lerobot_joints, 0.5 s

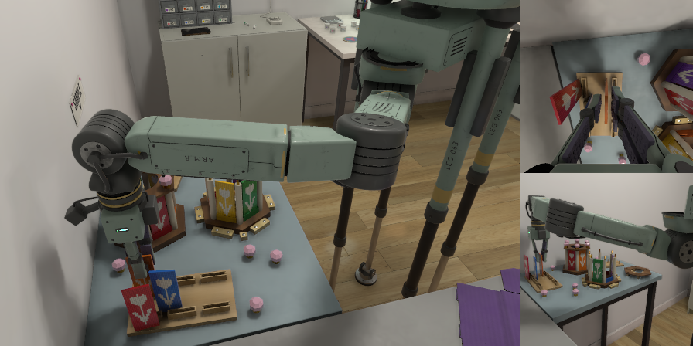R joints -34 103 90 77 78 93 -12, 823 -57 100, 0 0 -100, -53 -85 0, 16. Torso joints 618. Base. Camera 958 420 617, -53 -61 -59, -76 66 -1
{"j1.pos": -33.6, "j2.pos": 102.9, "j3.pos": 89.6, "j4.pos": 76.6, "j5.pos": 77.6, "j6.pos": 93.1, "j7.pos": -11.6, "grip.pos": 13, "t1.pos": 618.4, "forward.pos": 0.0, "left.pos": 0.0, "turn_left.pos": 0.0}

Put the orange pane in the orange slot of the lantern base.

{"j1.pos": -33.7, "j2.pos": 102.9, "j3.pos": 89.5, "j4.pos": 76.7, "j5.pos": 77.7, "j6.pos": 93.1, "j7.pos": -11.6, "grip.pos": 0, "t1.pos": 618.4, "forward.pos": -0.1, "left.pos": 0.0, "turn_left.pos": 0.0}
